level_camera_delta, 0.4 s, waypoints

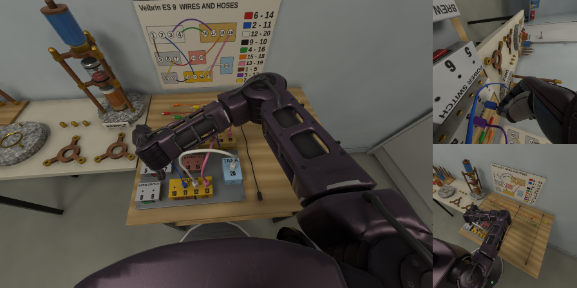R -208 433 306, 13 69 71, -98 0 18, 0, tips 13 33 104, 14 45 106, 5 37 61, -9 34 54, -18 32 49. Base. Head -5 57. Camera 518, 0 84 54, 100 0 0

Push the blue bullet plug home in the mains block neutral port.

R502509499t502520491i503480490m500500497r500500497l501500497 B500500500 E499500
